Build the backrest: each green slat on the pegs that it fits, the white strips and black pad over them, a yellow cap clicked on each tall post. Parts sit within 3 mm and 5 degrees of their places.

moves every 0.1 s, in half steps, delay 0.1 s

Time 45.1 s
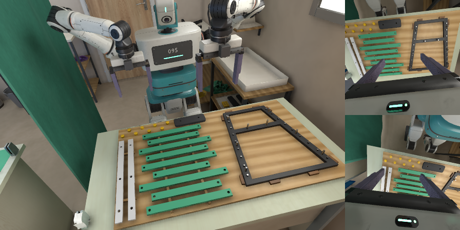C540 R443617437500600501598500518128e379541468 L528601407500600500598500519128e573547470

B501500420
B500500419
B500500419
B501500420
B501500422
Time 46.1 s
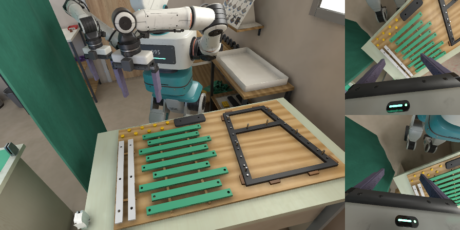C540 R403617472501600500592500461128e366541534 L457601400500600500592500462128e529547428

B500500451
B500500459
B500500467
R501500498 L503500499 B500500475
B500500483
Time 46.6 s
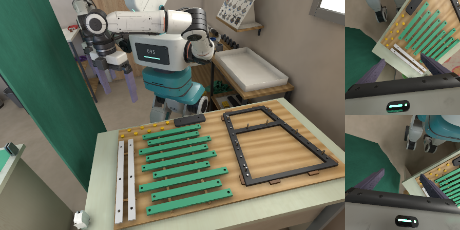C540 R396617485501600500585500447128e370541554 L438601406500600500585500447128e511547421

R501500498 L503500499 B500500492
L501500498
hold
hold
hold
hold
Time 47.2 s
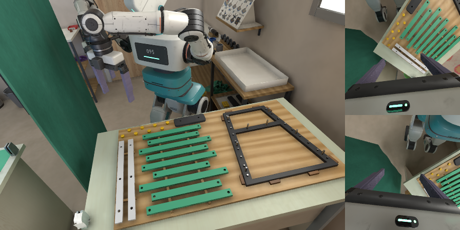C540 R396617487501600500583500445128e372541557 L436601406500600500584500446128e509547420

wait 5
L499502493500494500500
L499506477501482503500
L499512456503468506500e505520482
L500520434504452509500e508534473
L506532414504434509500e509542466
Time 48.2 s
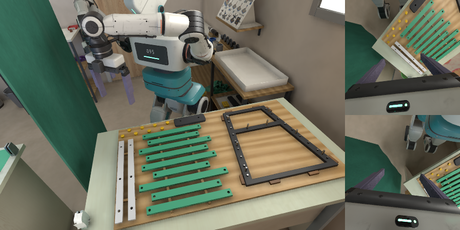C540 R395617487501600500583500445128e372541557 L436602401498600501590502457128e509549418

L515544397507420508500e513548464
L527554383508410507500e515554465
L544568374509402505500e517562464
L562582370508396502500e524566465
L581592371507392499500e529566468
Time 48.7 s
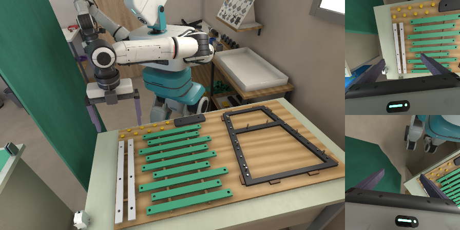C540 R395617487501600500583500445128e372541557 L442615373490599503594509533128e512563408

L599598381507394495500e528564474
L609598396507400492500e528564479
L613594414503408490500e530556482
L611584430501418489500e529546488
L598570449501432489500e522536494
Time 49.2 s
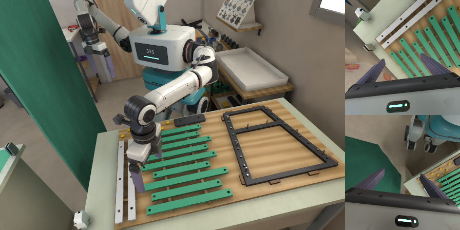C540 R396617487501600500583500445128e372541558 L469641343493600501526501597128e519581401

L578554465500448491500e517532493
L553534479499466493500
L528516490497484496500
L508504498498496499500
L500500500
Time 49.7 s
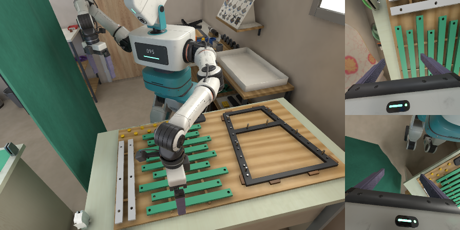C540 R396617487501600500583500445128e372541557 L488654334500600500483500599128e524588400

hold
hold
R483500507 L500518500501500498460
R467500514 L500534500501500498460
R462500516 L497540501500500500460
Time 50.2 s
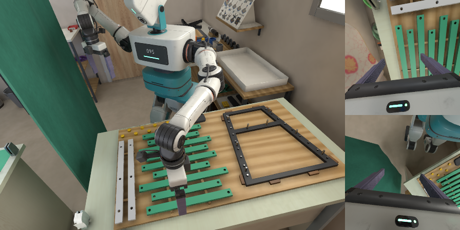C540 R394617487500600501584500445128e371541558 L488656334500600500483500598128e523588400

R466500513 L498536499
R480500507 L500534500500500500460
L500530500500500500460
L500518500500500500460
L500506500500500500468
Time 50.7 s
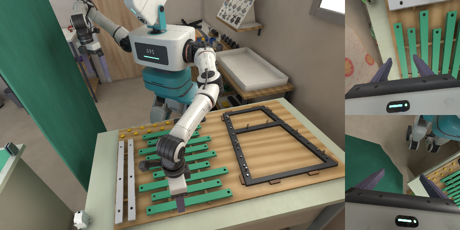C540 R387617490501600500583499445128e368546563 L487665334500600500483500598066e523593400

hold
hold
L499512497
L499526497
L499530497
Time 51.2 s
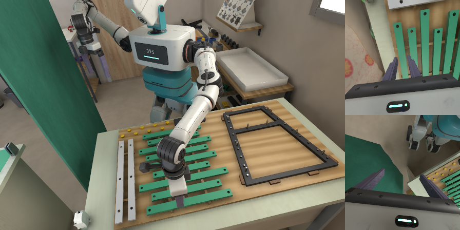C540 R387617490501600500583500445128e368546562 L488667334500600500483500598034e522594400

L501528498
L500524500497500501500
L500522500
L502512501500500500500
hold
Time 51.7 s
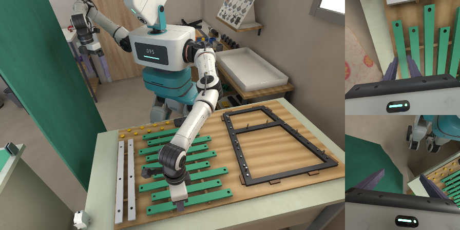C540 R387617490501600500583500445128e368546562 L488675334500600500483501598034e523597400

hold
L500500500500500500466
hold
hold
hold
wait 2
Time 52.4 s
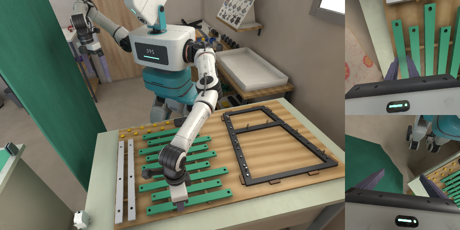C540 R387617490501600500583500445128e368546562 L487675334500600500483500599027e522598400

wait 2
L500476500
L502450501
L514426508
L531422519
L558446536
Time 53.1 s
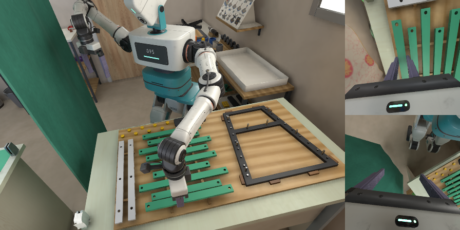C540 R387617490501600500583500445128e368546562 L488666334500600500483500599027e526593400

L579478552
L587496558
L588500559
L590502560
L591502559
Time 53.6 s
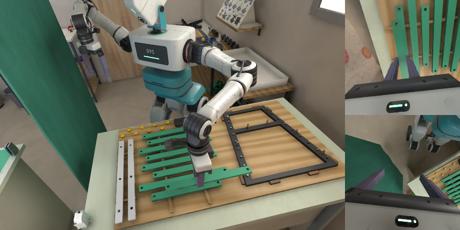C540 R387617490501600501583500445128e368546562 L508658347500600499483501599027e556588406

L589500558
L589500558
L588500559
L589500558
L589500558
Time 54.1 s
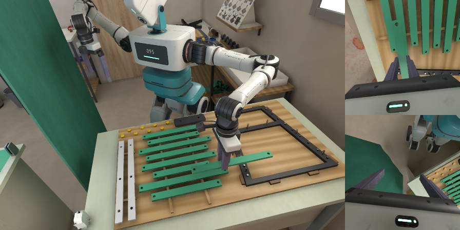C540 R387617490501600500583500445128e368546562 L533659364500600499483501598027e581593422

L589500558
L589500558e548534579
L589500558e540540577
L588500559
L587500558
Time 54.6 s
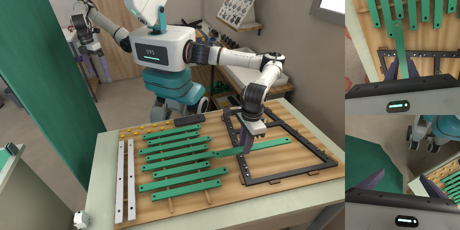C540 R387617490501600501583500445128e369546563 L557659380500600499483501599027e596601444

L587502558
L583502552e520504577
L564512542e512498557
L540524526e507502538
L521532511e502510522
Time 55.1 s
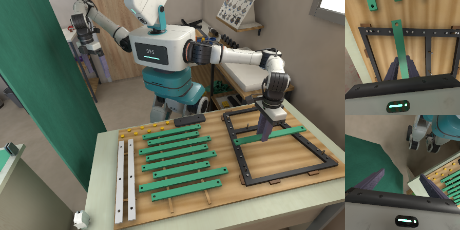C540 R387617490501600500583500445128e369546562 L579660394499600500483500599027e602605465

L509536505
L502536501
L500532500
L500516500
L500504500
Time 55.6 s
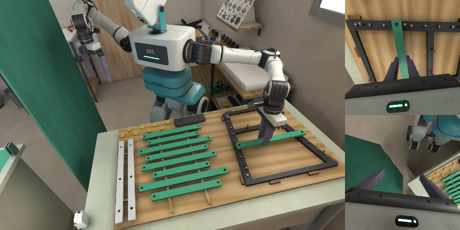C540 R387617490501600500583500445128e368546562 L582669396500600500483500599027e602606468

hold
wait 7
L497500501
hold
L497502501
L500504500
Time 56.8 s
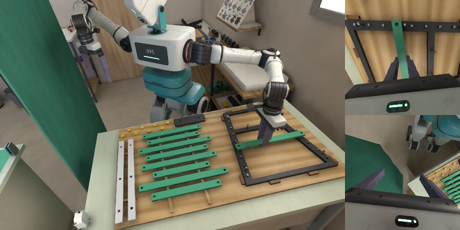C540 R387617490501600500583500445128e368546562 L582670396500600500483500599027e602606468

L500508500
L500510500
L500510500
L500510500
L502510501
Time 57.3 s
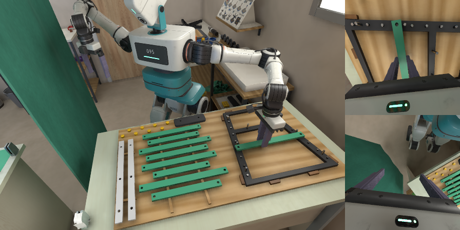C540 R387617490501600500583500445128e368546562 L582672396500600500483500599027e602606468

L502508501
L500504500
hold
R500500500
hold
L500504500500500500510
L500504500500500500507
hold
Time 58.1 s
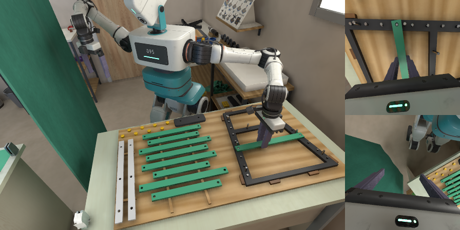C540 R387617490501600500583500445128e368546563 L582673396500600500483500599027e602606469

hold
hold
hold
L500488500
L500466500e500502500
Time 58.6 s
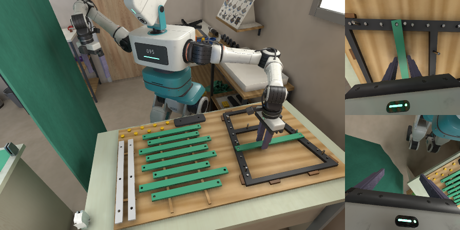C540 R387617490501600500583500445128e368546563 L582674396500600500483500599034e602606468

L491444500e499500493
L470428500e498496483
L445436497e499476472
L416466495
L399492497
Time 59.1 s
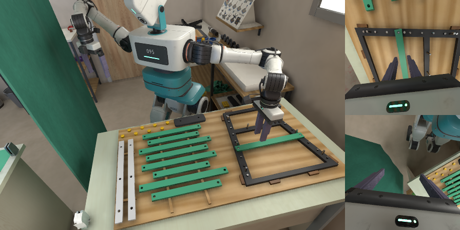C540 R387617490501600500583500445128e369546563 L576660396500600499483501598034e602604465

L393500496
L393502496
L393500496
L393500496
L393500496
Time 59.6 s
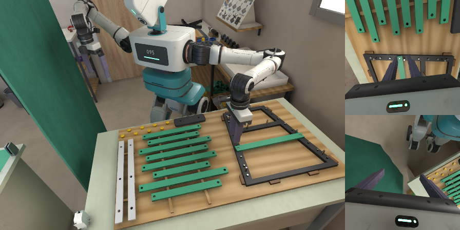C540 R387617490501600500583500445128e369546563 L547659395501600500483500598034e598599449

L394500495
L394500495
L393500496e439480424
L393500496e433478427
L394500495e425476429
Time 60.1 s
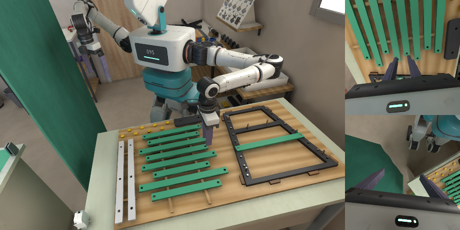C540 R387617490500600500583500445128e369546563 L517659393501600500483500599034e584595426

L394500495
L395500495
L399502497
L413508496
L442520498
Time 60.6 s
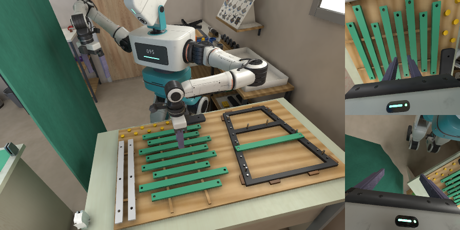C540 R387617490501600500583500445128e369546563 L489659392501600500483500598034e561590409

L469530499
L488532498
L496526500
L500514500
hold
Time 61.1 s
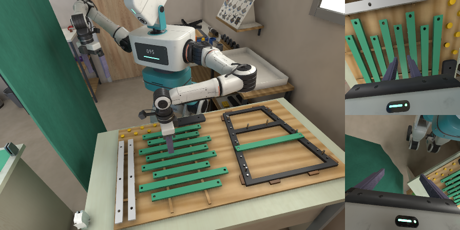C540 R387617490501600500583500445128e369546563 L480666392500600500483500598034e553592405

hold
hold
L500512500
L500526500
L501530498
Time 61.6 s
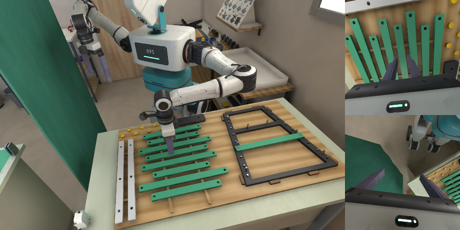C540 R387617490501600500583500445128e368546563 L480668392500600500483500599034e553593405

L499528497
L498526499
L500520500
L500512500
hold
